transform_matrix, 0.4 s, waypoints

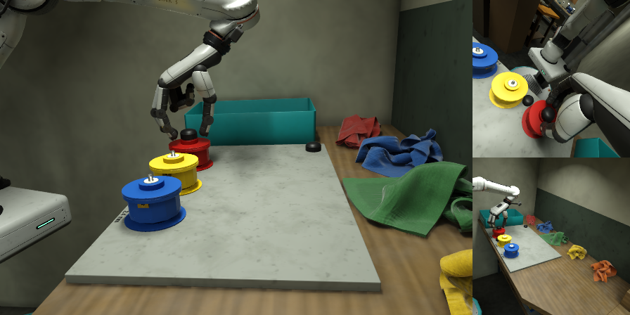R 451 321 902, 0 1 -100, -89 -46 0, 49, tips 21 31 177, 34 101 178, 9 102 178, -14 57 86, -31 56 77. Base. Camera 898 -397 1095, -40 87 -30, 92 40 -5
matrix: 0.462 -0.887 -0.001 0.451 -0.887 -0.462 0.010 0.321 -0.010 -0.004 -1.000 0.902; gripper: 0.049; thumb: 0.021 0.031 0.177; index: 0.034 0.101 0.178; middle: 0.009 0.102 0.178; ring: -0.014 0.057 0.086; little: -0.031 0.056 0.077
base: 0.000 0.000 0.000

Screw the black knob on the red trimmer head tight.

matrix: 0.958 -0.288 0.000 0.451 -0.288 -0.958 -0.007 0.321 0.002 0.007 -1.000 0.902; gripper: 0.050; thumb: 0.021 0.030 0.176; middle: 0.009 0.103 0.178; ring: -0.014 0.059 0.092; little: -0.030 0.056 0.084
